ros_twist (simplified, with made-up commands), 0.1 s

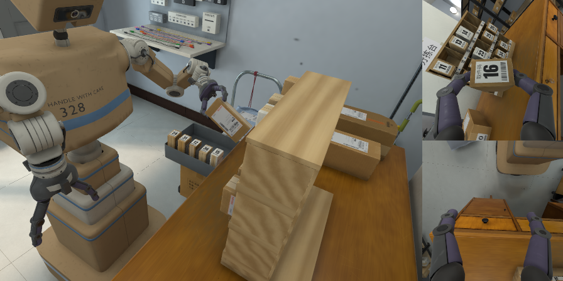R 349 -279 406, 0 0 -100, 0 100 0, 126, tips 0 -74 146, 0 74 147. L 446 240 507, 71 -70 -10, -43 -32 -84, 64, tips 0 40 146, 0 -41 146. Base. Camera 786 -456 915, -36 73 -58, 86 50 8

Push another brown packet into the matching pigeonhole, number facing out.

right_twist: {linear: {x: 0.001, y: -0.004, z: -0.001}, angular: {x: 0.00, y: 0.00, z: 0.00}}
right_gripper: {position: 0.126}
right_thumb: {thumb_x: 0.000, thumb_y: 0.000, thumb_z: 0.000}
right_index: {index_x: 0.000, index_y: 0.000, index_z: 0.000}
left_twist: {linear: {x: 0.047, y: -0.233, z: 0.008}, angular: {x: 0.23, y: -0.38, z: -0.15}}
left_gripper: {position: 0.050}
left_thumb: {thumb_x: 0.000, thumb_y: 0.000, thumb_z: 0.000}
left_index: {index_x: 0.000, index_y: 0.000, index_z: 0.000}
cmd_vel: {linear: {x: 0.000, y: 0.000}, angular: {z: 0.00}}
